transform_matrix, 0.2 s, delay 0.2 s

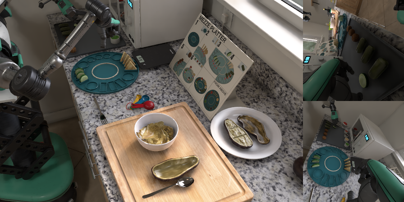R 471 -330 291, 0 0 -100, 50 87 0, 29, tips 16 16 107, 16 78 108, 6 43 75, -10 41 66, -21 39 59. L 474 364 43, 58 0 -81, 0 100 0, 35, tips 15 -12 125, 15 -81 126, 7 -44 74, -10 -40 66, -21 -39 60. Base. Camera 211 -1401 973, 29 68 -67, 92 -39 0
right matrix: -0.867 0.498 -0.003 0.471 0.498 0.867 -0.003 -0.330 0.001 -0.004 -1.000 0.291; gripper: 0.029; thumb: 0.016 0.016 0.107; index: 0.016 0.078 0.108; middle: 0.006 0.043 0.075; ring: -0.010 0.041 0.066; little: -0.021 0.039 0.059
left matrix: -0.812 -0.002 0.583 0.474 -0.001 1.000 0.002 0.364 -0.583 0.001 -0.812 0.043; gripper: 0.035; thumb: 0.015 -0.012 0.125; index: 0.015 -0.081 0.126; middle: 0.007 -0.044 0.074; ring: -0.010 -0.040 0.066; little: -0.021 -0.039 0.060
base: 0.000 0.000 0.000

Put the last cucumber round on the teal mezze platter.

right matrix: -0.867 0.498 -0.003 0.472 0.498 0.867 -0.003 -0.330 0.001 -0.005 -1.000 0.290; thumb: 0.015 0.017 0.107; middle: 0.006 0.043 0.074; ring: -0.010 0.041 0.065
left matrix: -0.726 -0.002 0.688 0.472 -0.005 1.000 -0.002 0.365 -0.688 -0.005 -0.726 0.013; thumb: 0.014 -0.012 0.125
